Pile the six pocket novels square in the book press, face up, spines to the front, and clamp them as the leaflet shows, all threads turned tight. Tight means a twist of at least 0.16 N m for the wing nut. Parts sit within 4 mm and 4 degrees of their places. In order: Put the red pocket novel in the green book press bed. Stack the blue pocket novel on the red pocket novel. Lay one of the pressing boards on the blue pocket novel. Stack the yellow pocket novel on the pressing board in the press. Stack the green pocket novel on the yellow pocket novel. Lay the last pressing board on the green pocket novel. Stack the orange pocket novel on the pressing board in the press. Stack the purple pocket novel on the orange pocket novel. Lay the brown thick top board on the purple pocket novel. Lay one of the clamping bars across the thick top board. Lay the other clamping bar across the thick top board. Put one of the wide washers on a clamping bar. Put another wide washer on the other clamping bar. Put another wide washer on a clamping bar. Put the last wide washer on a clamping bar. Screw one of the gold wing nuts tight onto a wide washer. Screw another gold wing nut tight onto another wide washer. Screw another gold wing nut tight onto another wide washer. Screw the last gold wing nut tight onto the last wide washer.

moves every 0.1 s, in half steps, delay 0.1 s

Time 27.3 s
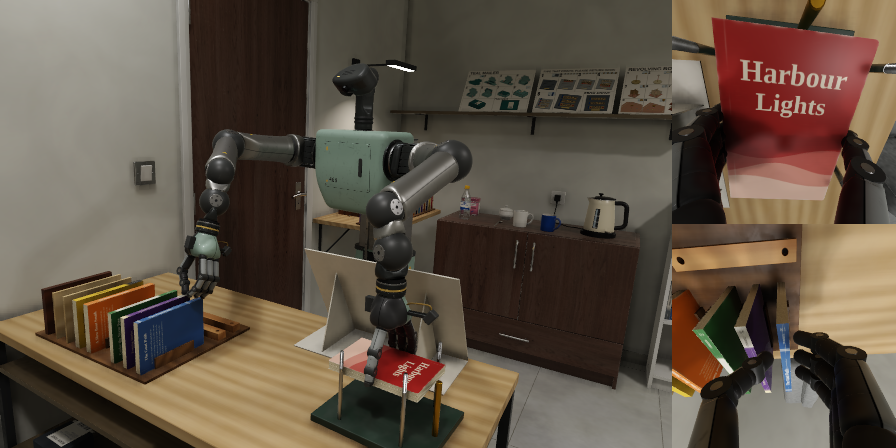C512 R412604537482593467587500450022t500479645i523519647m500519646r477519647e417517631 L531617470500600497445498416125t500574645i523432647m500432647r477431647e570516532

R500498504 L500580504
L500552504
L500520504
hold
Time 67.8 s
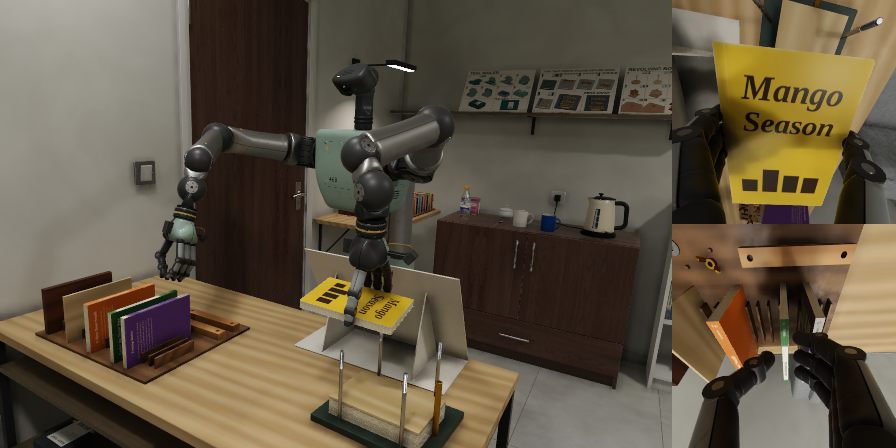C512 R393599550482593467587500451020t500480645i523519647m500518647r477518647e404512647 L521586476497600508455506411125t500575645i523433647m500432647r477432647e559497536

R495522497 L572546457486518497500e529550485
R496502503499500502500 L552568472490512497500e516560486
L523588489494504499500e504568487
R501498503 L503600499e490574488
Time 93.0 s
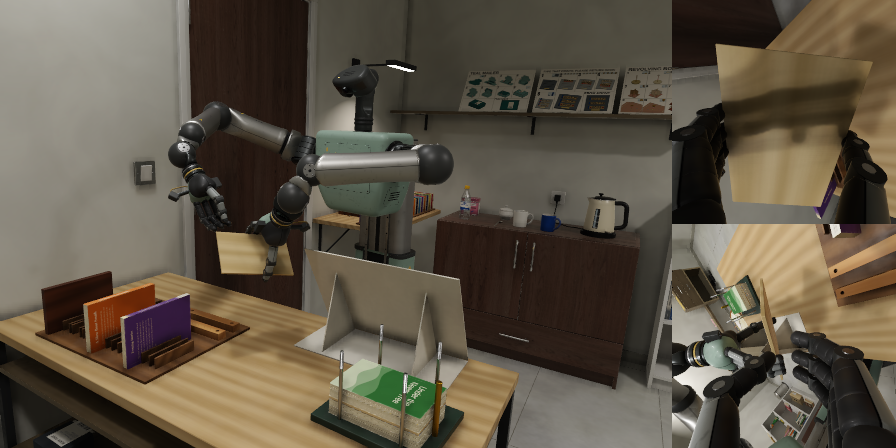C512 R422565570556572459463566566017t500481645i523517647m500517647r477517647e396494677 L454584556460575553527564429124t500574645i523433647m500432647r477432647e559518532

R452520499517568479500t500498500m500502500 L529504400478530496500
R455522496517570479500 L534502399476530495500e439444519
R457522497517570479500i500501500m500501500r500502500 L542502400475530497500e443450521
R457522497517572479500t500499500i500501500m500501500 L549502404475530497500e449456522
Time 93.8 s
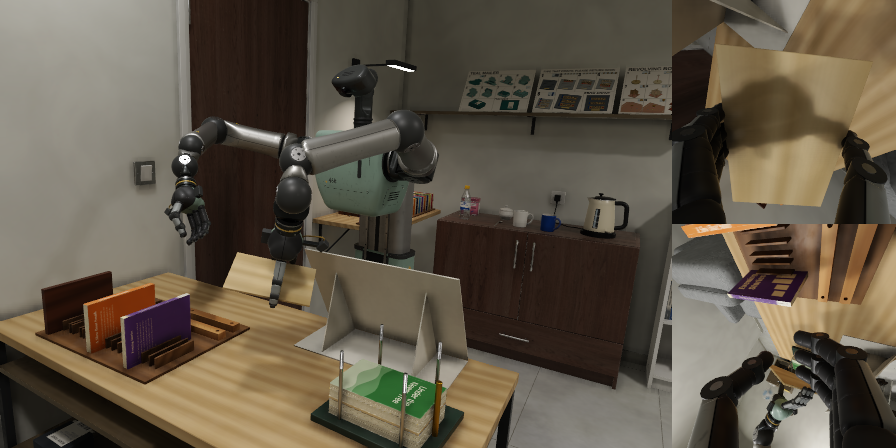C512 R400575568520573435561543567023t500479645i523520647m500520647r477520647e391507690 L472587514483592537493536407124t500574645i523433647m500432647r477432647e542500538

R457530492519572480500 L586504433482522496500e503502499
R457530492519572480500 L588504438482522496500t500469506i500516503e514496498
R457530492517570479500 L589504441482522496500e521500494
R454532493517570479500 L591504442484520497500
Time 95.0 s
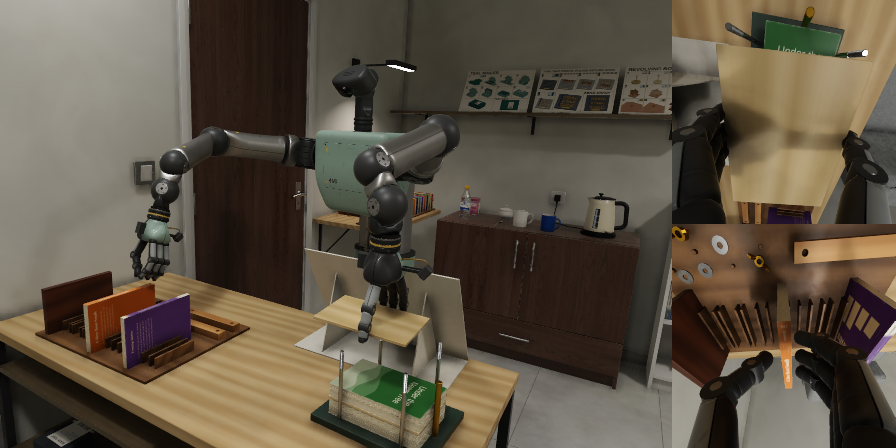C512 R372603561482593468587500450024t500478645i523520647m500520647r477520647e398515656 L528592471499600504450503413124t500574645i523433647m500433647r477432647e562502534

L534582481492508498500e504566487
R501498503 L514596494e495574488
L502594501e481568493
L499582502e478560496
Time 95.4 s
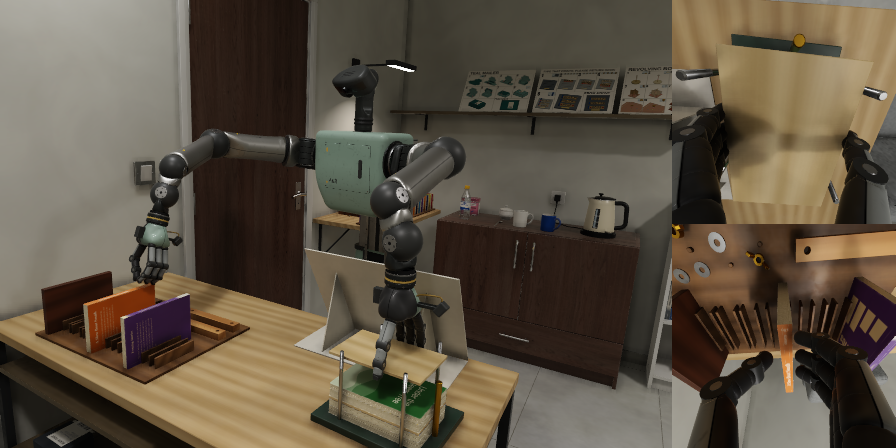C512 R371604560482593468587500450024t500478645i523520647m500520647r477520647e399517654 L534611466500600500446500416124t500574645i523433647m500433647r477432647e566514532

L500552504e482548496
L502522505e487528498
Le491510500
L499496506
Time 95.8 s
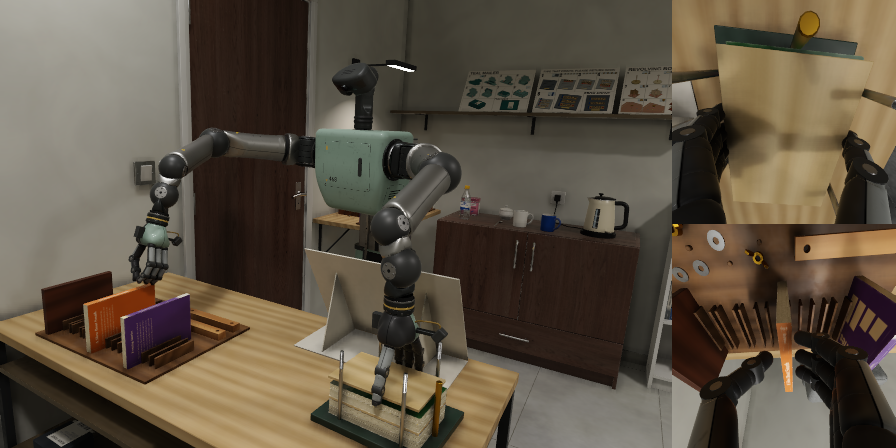C512 R371604560481593468587500450024t500478645i523520647m500520647r477520647e399516654 L534621465500600499446499416124t500574645i523433647m500433647r477432647e564523531

hold
hold
L500496504
L499494506
hold
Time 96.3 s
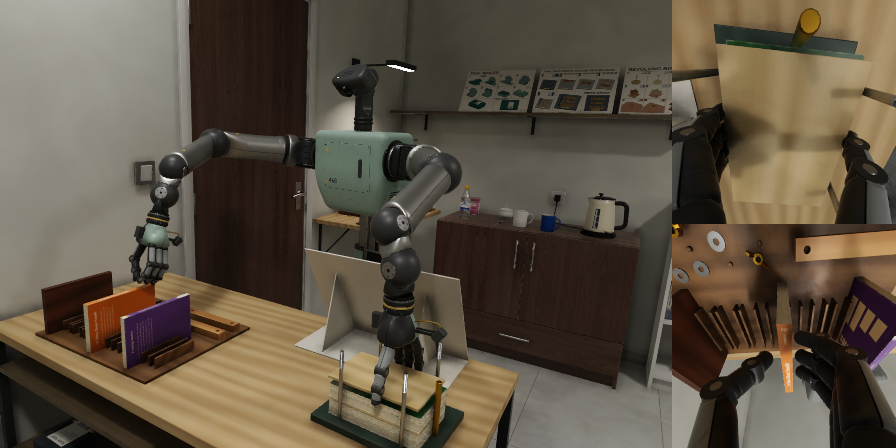C512 R371604560482593468587500450024t500478645i523520647m500520647r477520647e399517654 L534621466500600499446499416124t500574645i523433647m500433647r477432647e564523531

hold
hold
R495510497 L506502501501500498500
R492522489 L511506496i500514503m500521504r500520504
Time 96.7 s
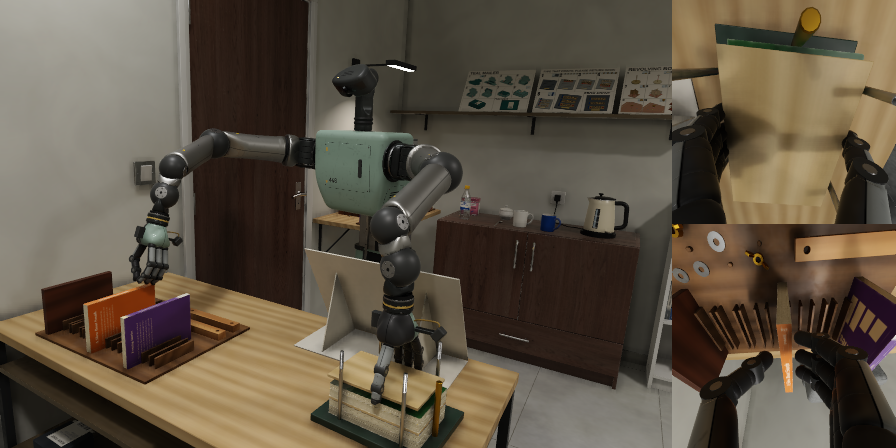C512 R371604560482593468587500450024t500478645i523520647m500520647r477520647e399517654 L534620466499600499446499416124t500574645i523433647m500433647r477432647e565523531

R491526487 L508504497
R492524489
R495522493499502502500 L503502504498500499500
R495520496t500502500i500497500m500498500r500497500 L501506503t500477506i500511502m500516503r500515503
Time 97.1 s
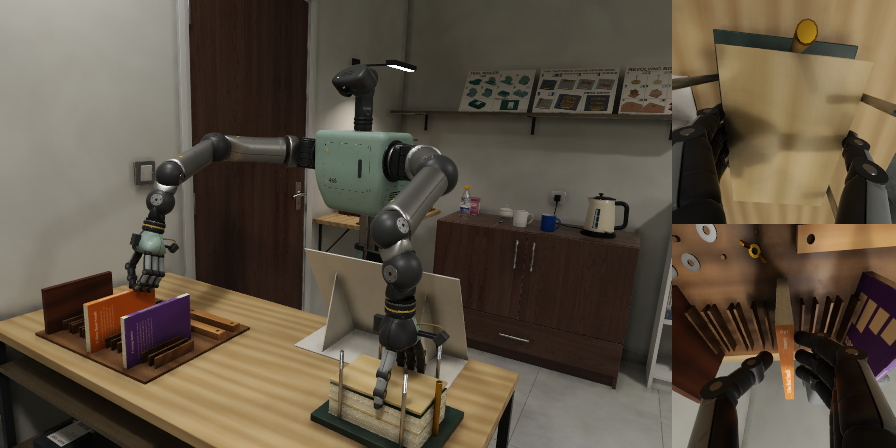C512 R369609557482593468587500450024t500478645i523520647m500520647r477520647e401521650 L535622465500600500446500416124t500574645i523433647m500433647r477432647e562525531

R498510499t500505500i500494500m500495500r500494500 Lt500493503i500504501m500505502r500505502
R499504502 Lt500501500i500500501m500499500r500499500
Rt500505500i500494500m500495500r500494500 Li500499500
Rt500505500i500499500m500495500r500494500
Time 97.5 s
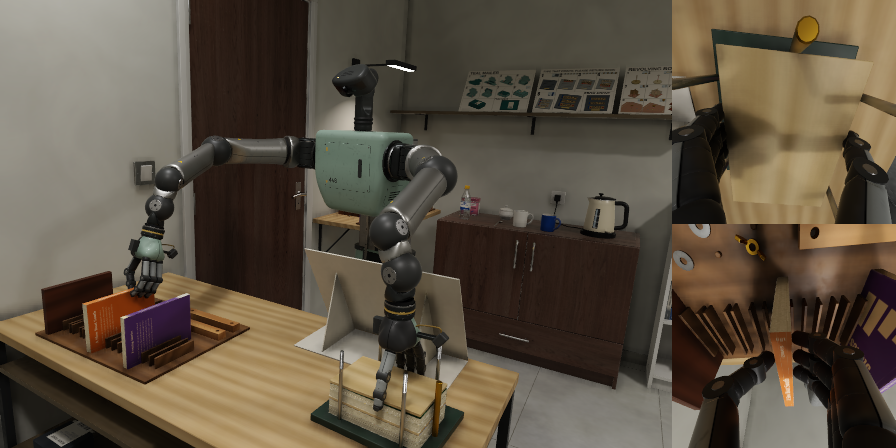C512 R368612556481593468586500450018t500481645i523516647m500517647r477516647e402523648 L535623464501600499446500416126t500576644i523432647m500431647r477431647e562525531

R501498503t500501500m500495500r500499500 Lt500500501i500499500m500500501r500500501
Rt500502499i500497499m500499499r500498499 Lt500502500i500498501m500498501r500498501
Rt500512495i500492497m500495498r500493497 Lt500504497i500493498m500492498r500493498
Rt500522489i500487495m500490495r500487494 Lt500504497
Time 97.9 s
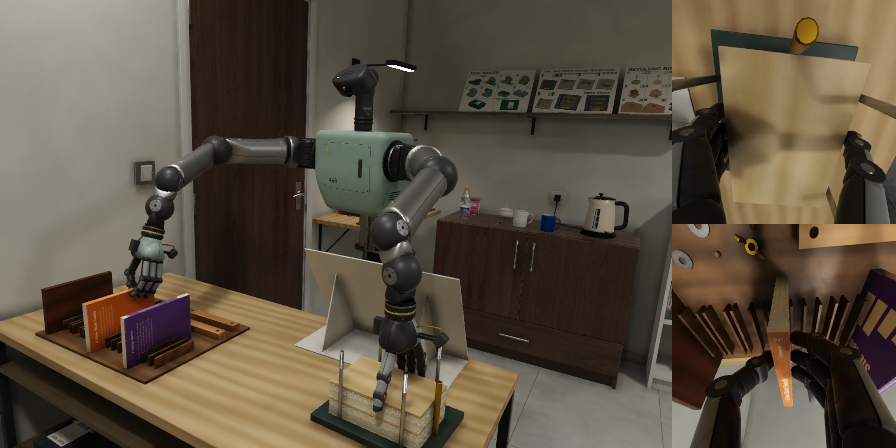C512 R369612556481593468586500450014t500482646i523515647m500514647r477514648e402523648 L535623464501600499446500416126t500578644i523429647m500429647r477429647e562525531

Rt500529485i500484494m500485494r500484493 Lt500502498i500495498m500495498
Rt500527485 Lt500501500
Lt500498501
Rt500526486i500484494 Lt500498501
hold
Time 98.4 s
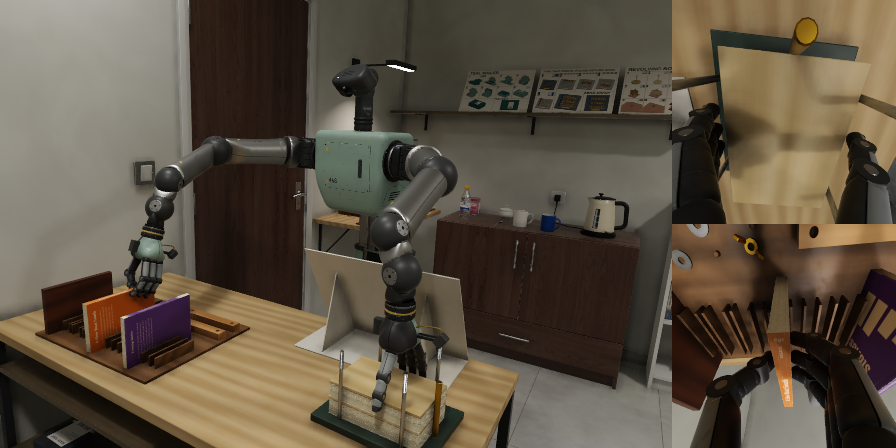C512 R369612556481593468586500450011t500485644i523514647m500513646r477513647e402523648 L535623464501600499446500416126t500580643i523423645m500423645r477423645e562525531

R500492504 L502492505i500499499m500499499r500499500
R500472504 L502468505t500502499i500498499m500498499r500498499
R500448504 L500440504
R503422508 L499416506i500498499m500498499
R505402513 L500398509
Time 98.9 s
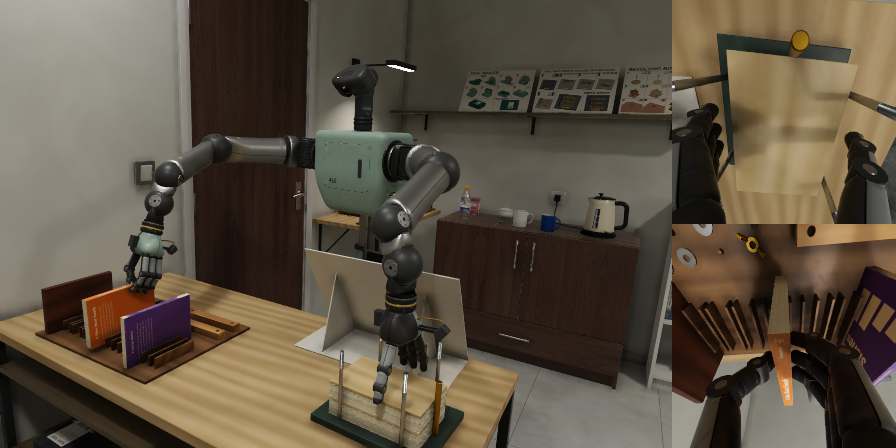C512 R369608556481593468586500450011t500485644i523514647m500513646r477513647e402520649 L535617464501600499446500416126t500580642i523421644m500422644r477421644e564522531

R507392517500498500500e502440514 L497394510502498501500
R514396518499492502500 L490400515504496500500
R530418517493472510500 L470422539511488501500e471460508
R547446518486448515500 L450446562516480503500e473458509
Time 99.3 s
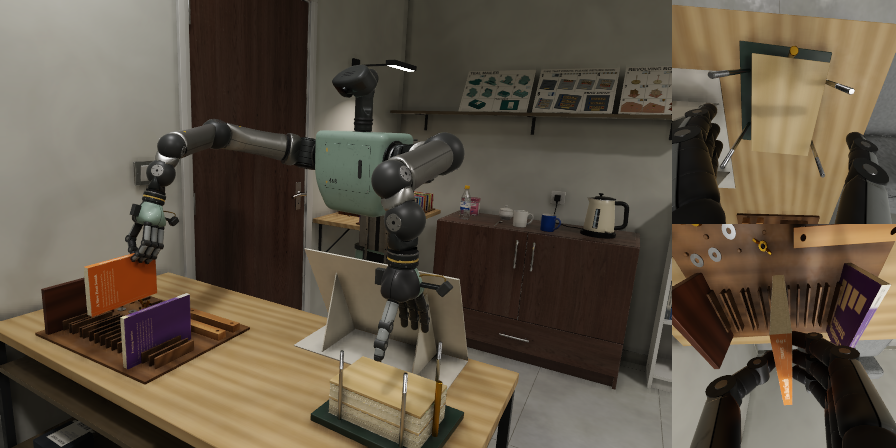C512 R370586559481593467588501452011t500485644i523514647m500514646r477513647e401508654 L534595465500600500447500415126t500581642i523420644m500421644r477421644e564511532

R552470521484434519500 L441464576519476503500e473464509
R554482517481430520500 L436472580521474503500e474474507
R557488515481428522500 L436478580522474504500e474476507
R556490514481428522500 L437482578522474504500e480478508
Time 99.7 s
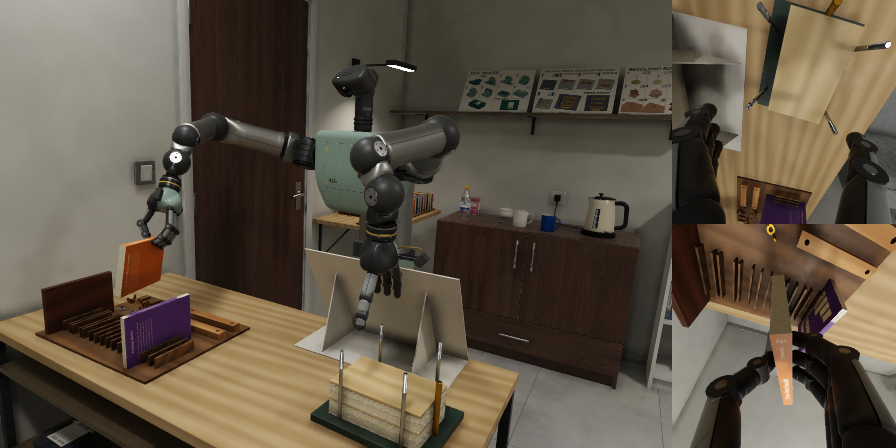C512 R381578561487586450599511494011t500485644i523514647m500514646r477513647e395504671 L522586480497599513462511408126t500581642i523420644m500421644r477421644e562502534

R556488512481428520500 L437480578520474505500e488480505
R556488514481428520500 L436480580520474505500e494488504
R556486514481428522500 L437478578522474506500e496492503
R555486511481428522500 L437480578522474506500e500496500
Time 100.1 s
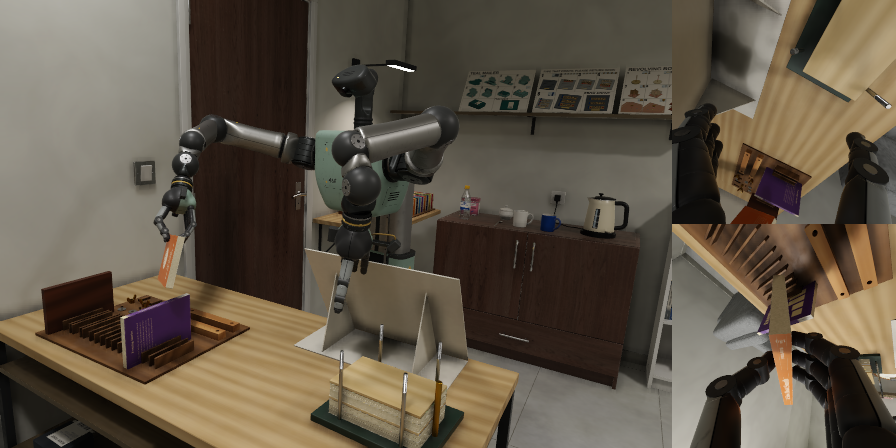C512 R394576563505578437585530543011t500485644i523514647m500514646r477513647e392505683 L508582497490596527480525405126t500581642i523420644m500421644r477421644e562497536

R555488511481428520500 L436478580522474506500
R555490511481428520500 L437480578522474506500
R557488510481428522500 L437480578522474506500
R556486509481430522500 L437480578522474506500
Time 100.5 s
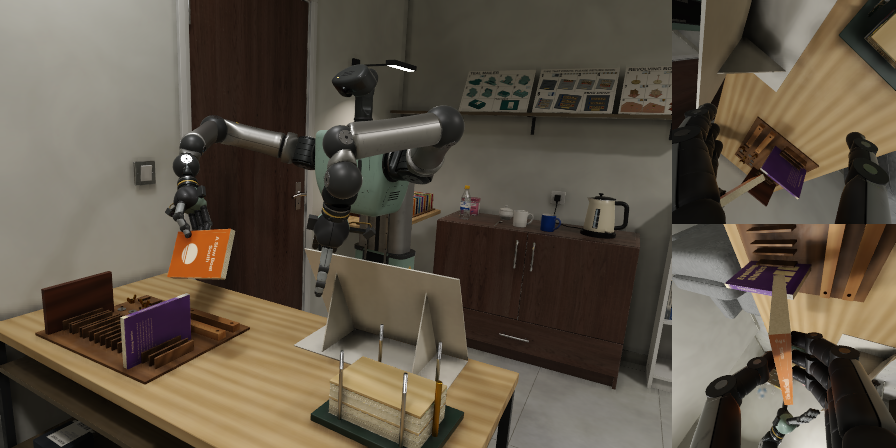C512 R406574565527572436545549575011t500485644i523514647m500514646r477513647e391506686 L494577515481590539498540408126t500581642i523420644m500421644r477421644e565498535

R556486509483428521500 L437480578522474506500
R556486509483428521500e514474458 L437480578522474506500
R556486509481428520500t500525487m500485494r500483493e518468453 L437480578522474506500
R554486508481430520500 L437480578522474506500
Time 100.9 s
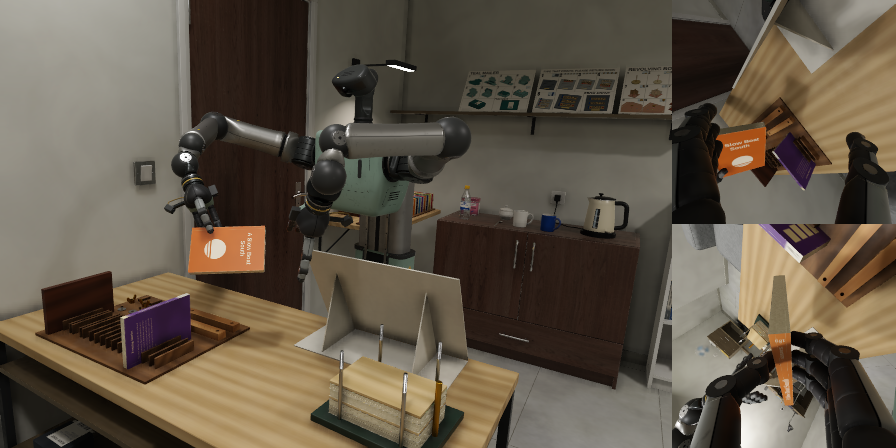C512 R419571567547571448493562578011t500485644i523514647m500514646r477513647e393502681 L480573532470582548513554417126t500581642i523420644m500421644r477421644e569504534

R549488508484438519500 L435478578522472506500
R539490508489452514500 L436482576522472506500
R522492506492472507500 L437492578520476505500
R507496504 L438506577515480505500
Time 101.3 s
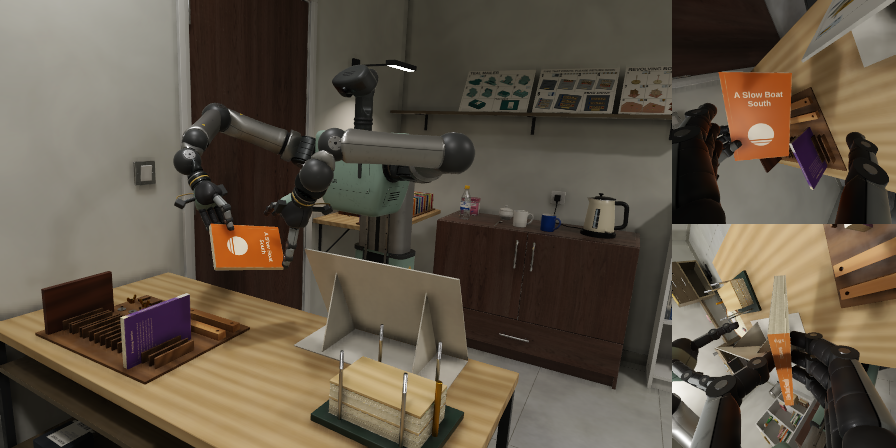C512 R429569568557574464452566558011t500485644i523513647m500514646r477514647e397495672 L466568549458573553527566430126t500581642i523420644m500421644r477421644e571513532

L445524562509488504500
L460534545
L480526523
hold
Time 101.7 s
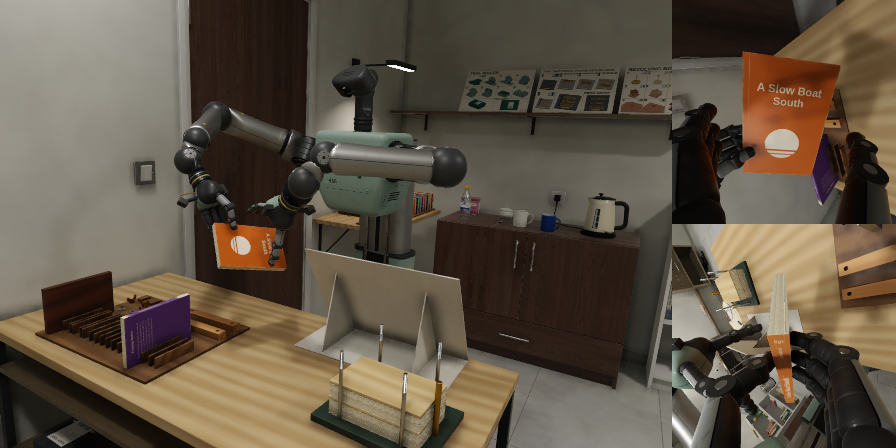C512 R430569568558574465449566555011t500485644i523513647m500514646r477514647e398494671 L454572562452568555532572438126t500581642i523420644m500420644r477421644e567520531

hold
hold
L501498503
hold
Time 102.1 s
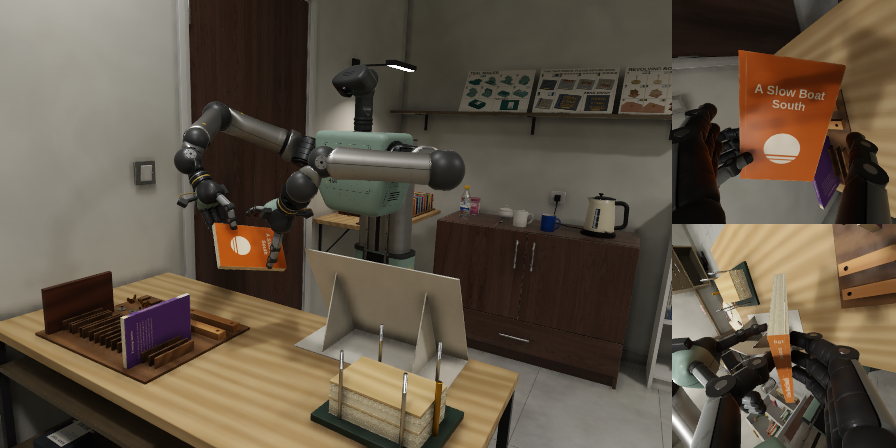C512 R430569568558574465449566555011t500485644i523513647m500514646r477514647e398494671 L454574563451568555532572439126t500581642i523420644m500420644r477421644e566521531

R499498502501500498500
L502500501
hold
L502500501
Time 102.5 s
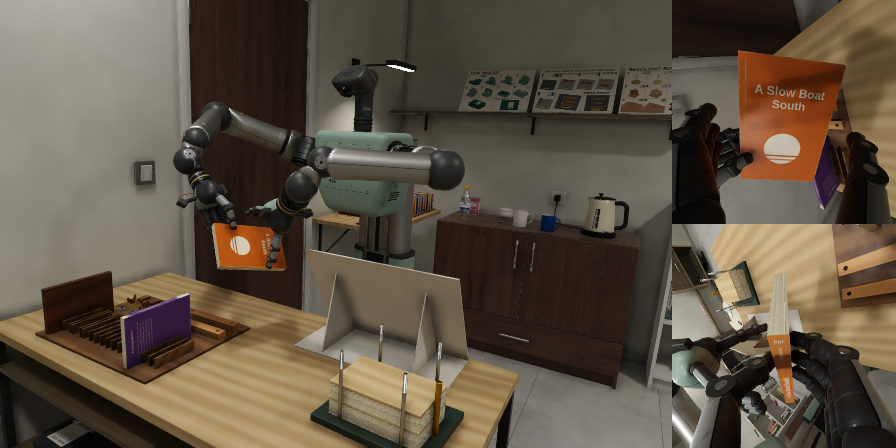C512 R430569568558573466449566555011t500485644i523513647m500514646r477514647e398494671 L454574563451568555532572438126t500581642i523420644m500420644r477421644e566521531

hold
hold
L489518513501500507500
L475536523504502515500t500498501i500502501m500502501r500502501
L473538527
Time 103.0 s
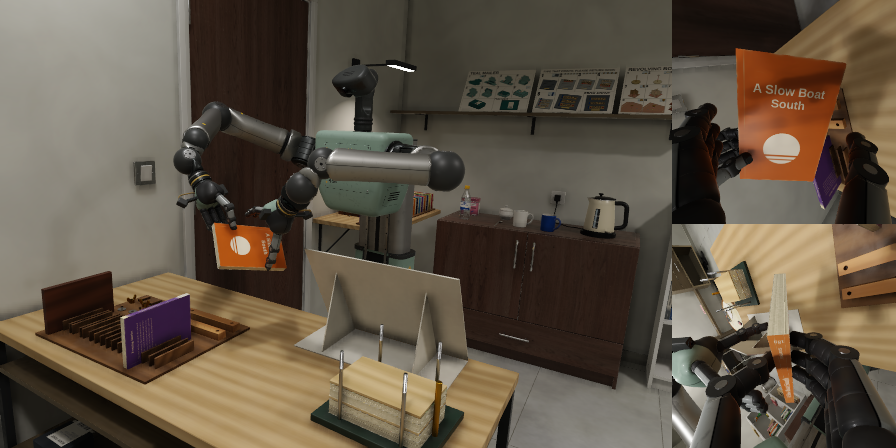C512 R430569568558573466449566555011t500485644i523513647m500514646r477514647e398494671 L452575564450567555530573439126t500581642i523420644m500420644r477421644e566523531

L478528523502500505500
L488514516
R503496504 L498502508499500502500
hold
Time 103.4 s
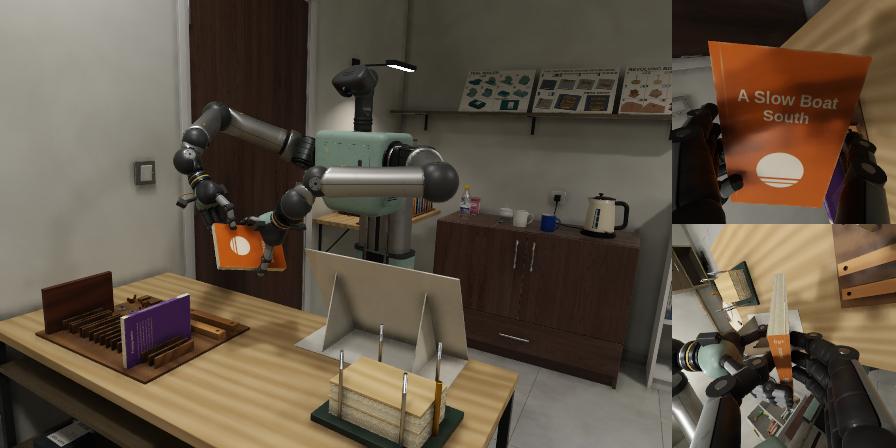C512 R430569568558573466449566555011t500485644i523513647m500514646r477514647e398494671 L447582568447563557526576440126t500579643i523422644m500422644r477422645e563529531

Li500503501m500501501r500502501
Lt500496502i500506502m500505502r500505502
Lt500493502i500509502m500508502r500508502
Lt500490502i500510501m500511501r500510501
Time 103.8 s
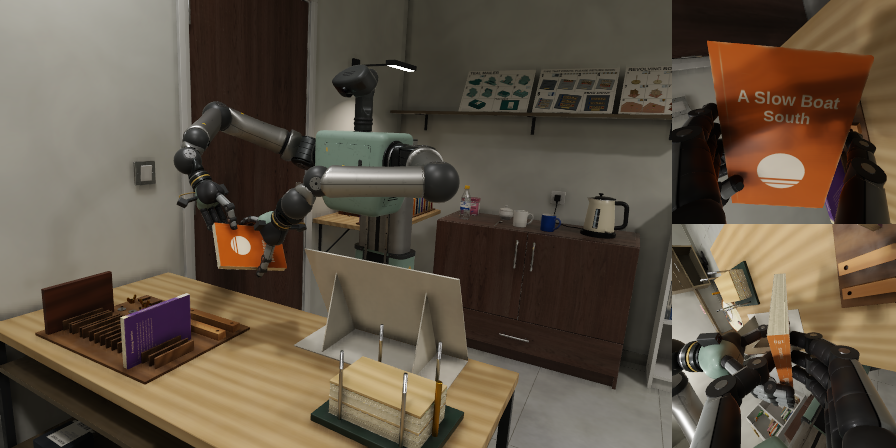C512 R430569568558574466449566555011t500485644i523513647m500514646r477514647e398494671 L448582568447563557525576440126t500579643i523424645m500423645r477424645e563529531

Rt500524488r500482492 Lt500491501i500506501m500507501r500506501
Lt500497501i500503501m500502501r500503501
Lt500487505i500508503m500507503r500508503
Lt500475508i500516505m500515505r500515505
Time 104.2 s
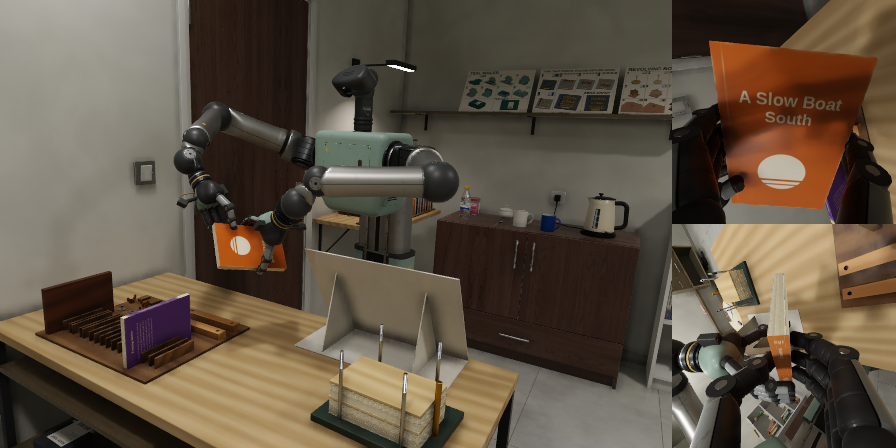C512 R430569568558573466449566555011t500485644i523513647m500513646r477513647e398494671 L448582568447563557525576440126t500574644i523430646m500429646r477429646e563529531

Lt500470508i500518505m500517505r500517505
Lt500466507i500521503m500520503r500521503
hold
Lt500467507r500520503
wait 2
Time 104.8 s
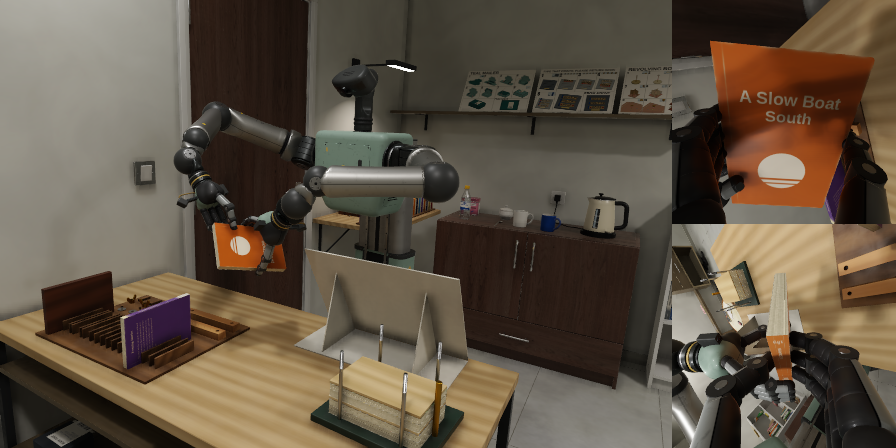C512 R430569568558574466449566555011t500484644i523513647m500513646r477513647e398494671 L448582568447563556525576440125t500574645i523432646m500431646r477431646e563529531

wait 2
L504500500e498492499
Le498492499
hold
L502498501
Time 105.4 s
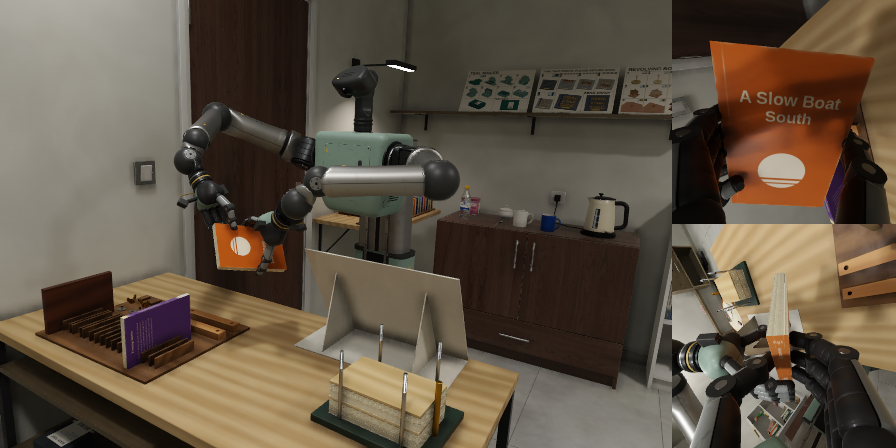C512 R430569568558573466449566555011t500484644i523513647m500513646r477513647e398495671 L448582568447563556525576439125t500574645i523431646m500431646r477431646e564527531

hold
R501498503500500500500t500513495i500492497m500492497r500491496
Rt500501500i500499500m500499500r500499500
Rt500499500i500501500m500501500r500501500
R500496504
Rt500500499i500501499m500501499r500501499
Rt500500499
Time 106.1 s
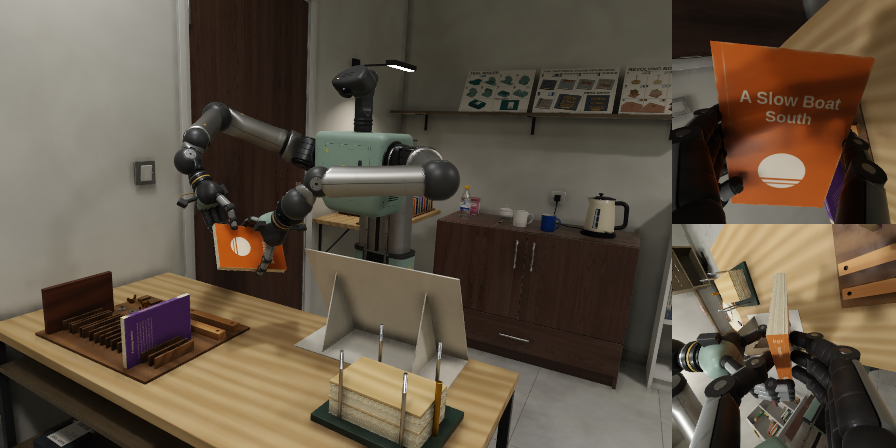C512 R430569568558574466449566555015t500482645i523515647m500515647r477515648e398495671 L448582568447563557525576440125t500574645i523432646m500431646r477431646e564527531

Rt500497500i500504500m500504500r500504500
Rt500497499m500503500r500503500
Ri500502500
Rt500499500i500502500r500502500
R496490505t500497501i500503500m500503501r500504500 L506500496
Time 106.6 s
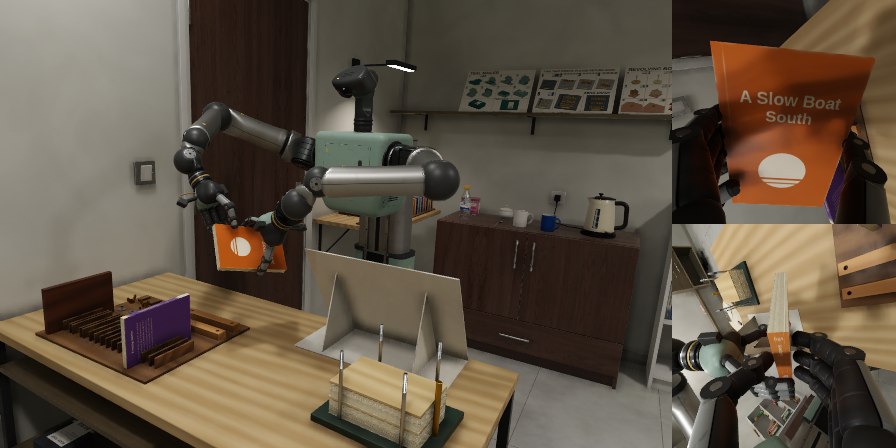C512 R430569568558573466449566555021t500479644i523518647m500518646r477518647e398495671 L448582568447563557525576440125t500574645i523432646m500432646r477431646e564528531

R483476512t500497501i500505500m500504500r500505500 L515508487498502499500
R474472512502514496500i500503500r500503500 L525504463492510498500
R471484506507536490500 L527484431481520497500
R473500496512552484500t500501500i500499500m500500501r500499500 L525466408476526495500
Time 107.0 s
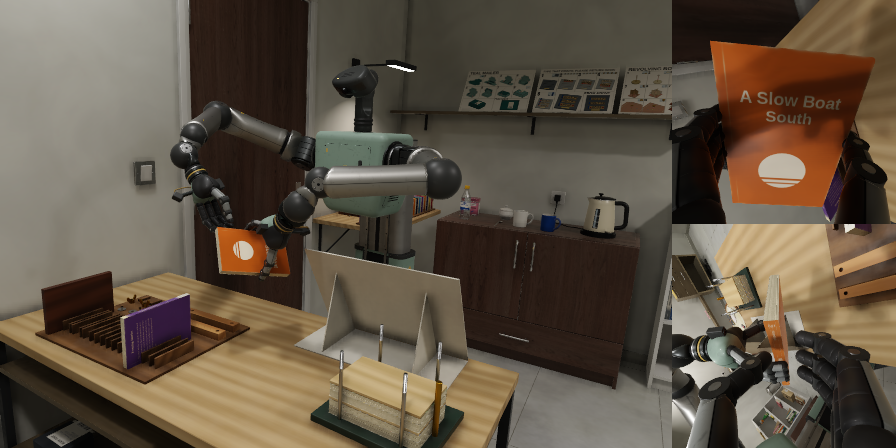C512 R426565569557573462455566560027t500477645i523522647m500521646r477522647e397494675 L452583562450566556523573435125t500574645i523432646m500432646r477431646e564526531

R478514487517562479500t500501500m500499500 L525462403474528494500
R480522481518570477500t500502500m500499500e483534521 L529462400474528494500t500467507
R485524481517572479500t500501500i500499500m500499500r500499500e488528516 L533462400474528494500
R487520480516570481500t500501500i500499500m500499500r500498500e492524507 L540466404474528494500
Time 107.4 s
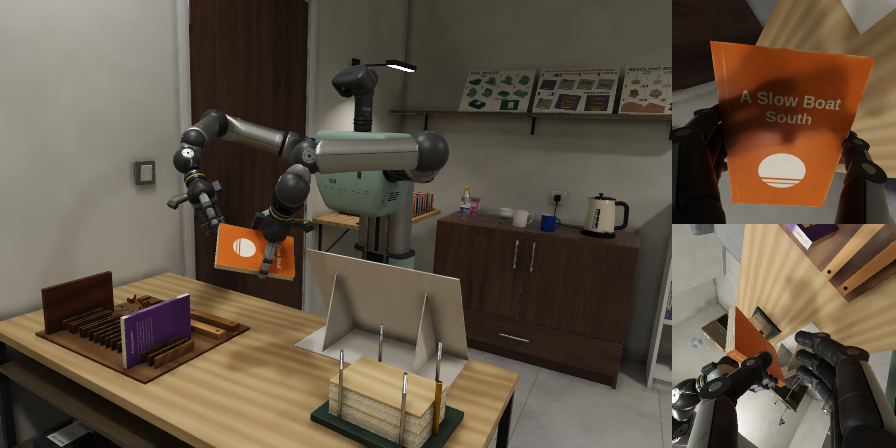C512 R420569566546570445500561579025t500478645i523521647m500521647r477521647e393501682 L457577540464577552510559420125t500574645i523432646m500432646r477431646e557512533

R486522482517570479500i500499500e495524497 L548474406474528494500
R485522480517570479500t500502500e497518488 L555480409474528494500
R484528479517570479500t500501500i500499500m500499500e501514476 L565488412474526494500
R485528477517570479500i500499500m500498500r500499500e504510464 L573496420476524495500
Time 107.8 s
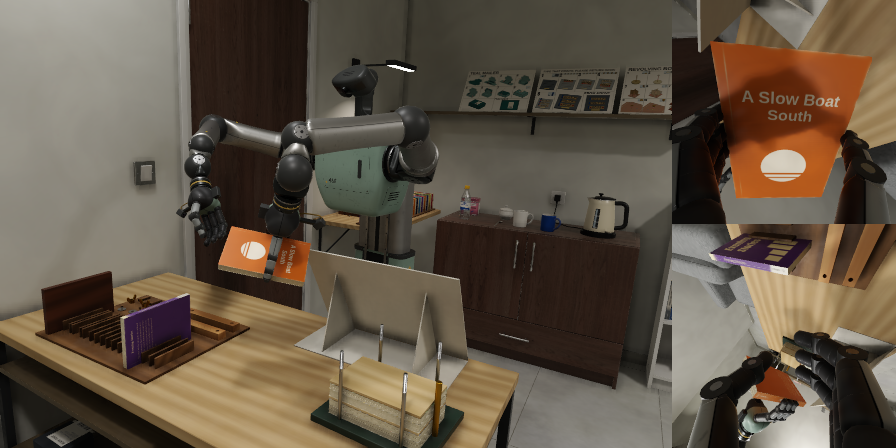C512 R416574561525572435550547572024t500479645i523520647m500520647r477519647e392505683 L468573519477587543494542410124t500574645i523433646m500433647r477433647e545498538

R486528478517570479500i500499500e508504457 L582506429478524494500
R487526476517570479500m500499500 L586512433478522494500
R486530478517572479500 L589518437480520495500
R485532477517572479500 L592520440480520495500e517508493
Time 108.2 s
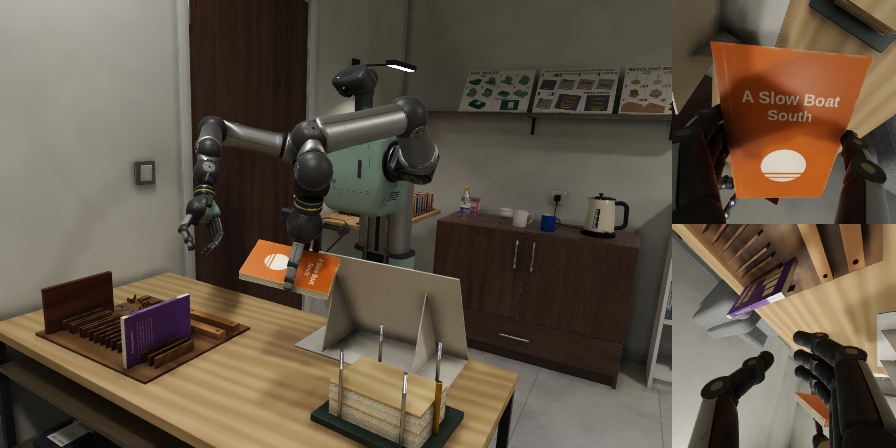C512 R411581556504578437587528540022t500479645i523519647m500519647r477519647e393506674 L485575502486594531479528406124t500574645i523433646m500433647r477433647e544492540

R483532476517570479500 L590520444482520496500e520516490
R482532478518570477500 L589520445482520496500e523516489
R483532476517572479500 L589520445482520496500e526516488
R483536476519570480500 L589520445482520496500e528514489
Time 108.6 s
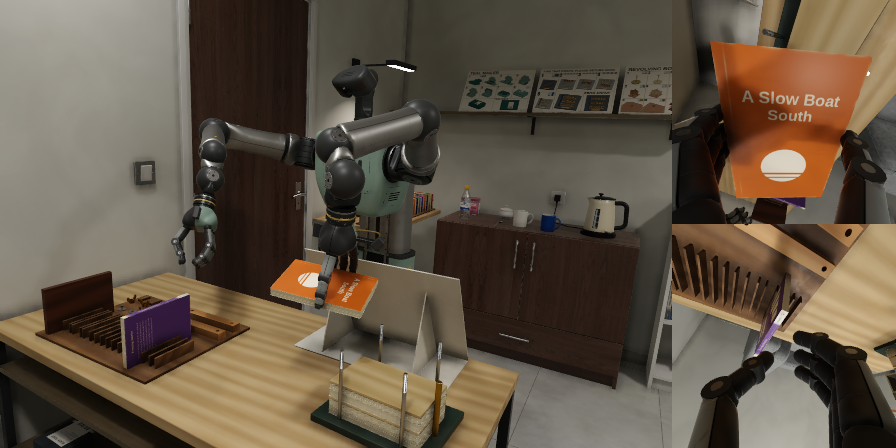C512 R407589550487586450599509491022t500479645i523519647m500519647r477519647e398508659 L504580488492598520465516408124t500574645i523433646m500433647r477433647e551493538

R482542473517568479500 L589520445482518496500e529516490
R482550473511552486500 L587520445482518496500e531520491
R485556477505526494500 L587520445480520495500e534524490
R486544487501508498500 L576534453482518496500e533536487
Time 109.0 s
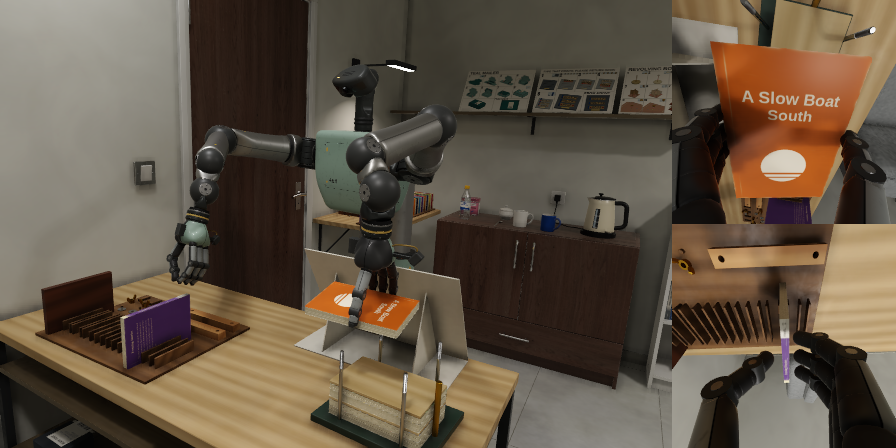C512 R403599544481593467587500451022t500479645i523519647m500519647r477519647e408514641 L523586475497600507452505412124t500574645i523433646m500433647r477433647e560496536

R493520496 L559558466488514497500e523556485
L536580480492508498500e511576481
L517596493e502584483
R500498504500500500500 L504596500e486576489
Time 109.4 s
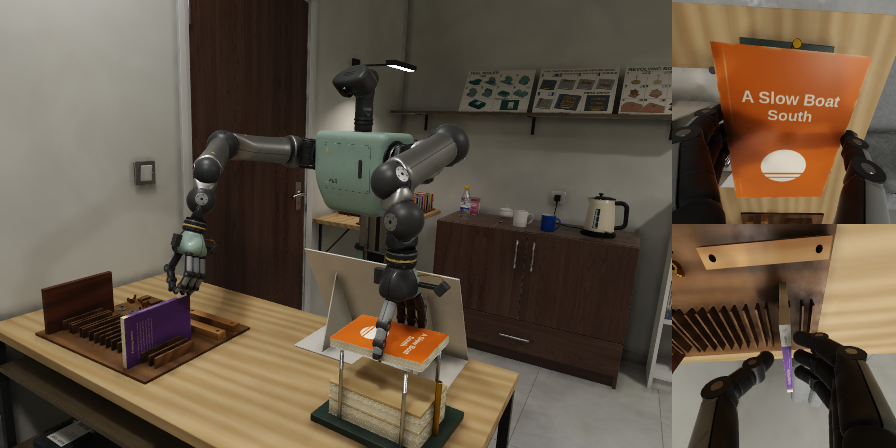C512 R402604543481593467586500450022t500479645i523519647m500519647r477519647e410518638 L534601467499600499444499417124t500574645i523433646m500433647r477433647e567507533

R500498504 L501582503e484566492
L498552504
hold
L499498506
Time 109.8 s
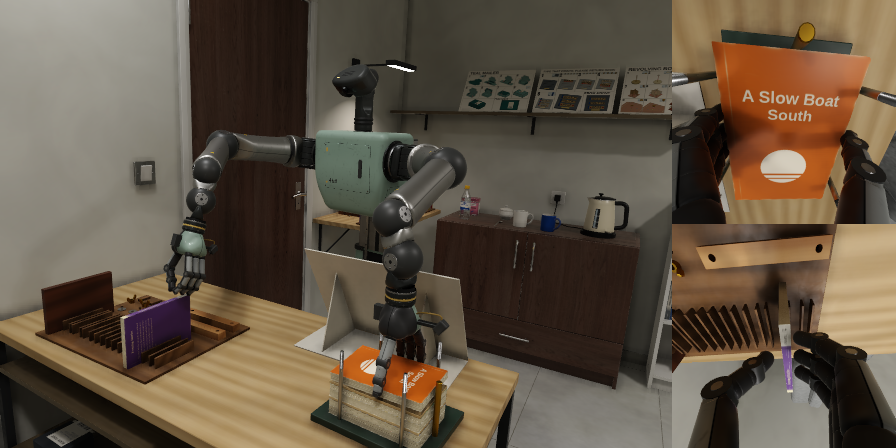C512 R402604543481593468586500450022t500479645i523519647m500519647r477519647e410517638 L535617466499600500445499417124t500574645i523433646m500433647r477433647e567520531

hold
hold
hold
hold
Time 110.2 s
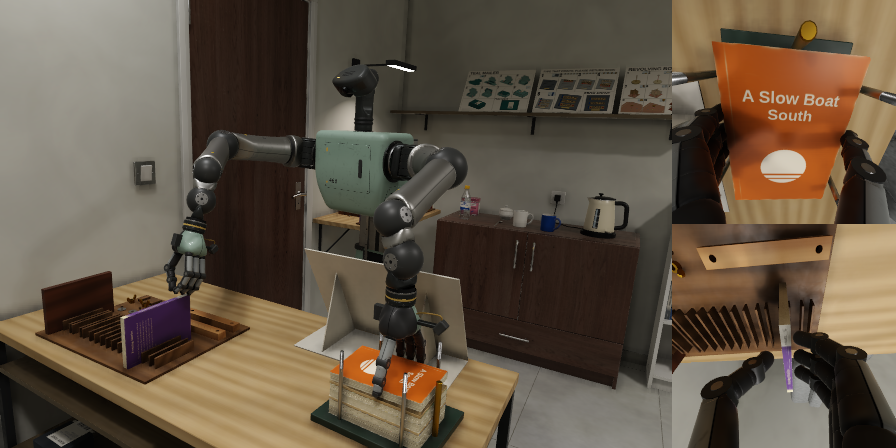C512 R402604543481593468586500450022t500479645i523519647m500519647r477519647e410517638 L534617466499600499445499417124t500574645i523433646m500433647r477433647e567520531

L499496506
hold
hold
hold
R496506498 L501496503497502501500
